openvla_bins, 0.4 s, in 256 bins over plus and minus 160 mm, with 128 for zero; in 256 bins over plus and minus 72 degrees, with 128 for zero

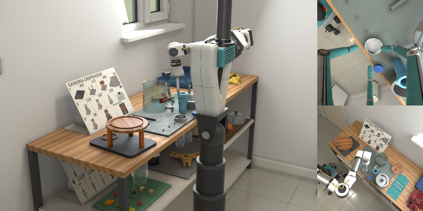R 119 -22 2291, 11 96 24, 7 -25 97, 70, tips 0 -44 199, 35 20 199, -35 20 199. Base. Camera 846, -1 -95 -32

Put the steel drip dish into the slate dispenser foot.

129 128 129 129 128 127 133 128 122 129 135 132 129 121 132 129 128 128 128
